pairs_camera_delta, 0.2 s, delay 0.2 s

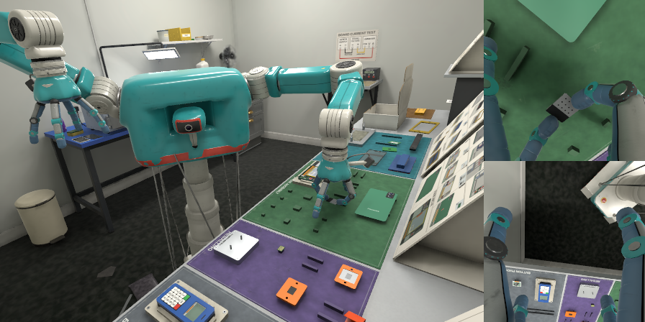R -386 -62 631, 8 92 38, 95 -18 24, 126, tips 0 -73 123, 72 0 123, 0 72 123, -72 0 123. L 240 108 742, 8 92 37, 71 21 -67, 23, tips 0 18 111, 84 0 117, 0 -18 111, -85 0 117. Base. Camera 447, -7 -92 -39

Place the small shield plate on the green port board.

R: position x=+0 y=+0 z=+0 rotation rx=-0.1 ry=+0.0 rz=+0.0 middle middle_x=+0 middle_y=+0 middle_z=+0 | L: position x=-14 y=-34 z=+85 rotation rx=-0.2 ry=-3.2 rz=-0.9 grip=-15 thumb thumb_x=+0 thumb_y=-3 thumb_z=-1 index index_x=-1 index_y=+0 index_z=+0 middle middle_x=+0 middle_y=+3 middle_z=-2 ring ring_x=+2 ring_y=+0 ring_z=+1 | base forward=+0 left=+0 turn_left=+0.0
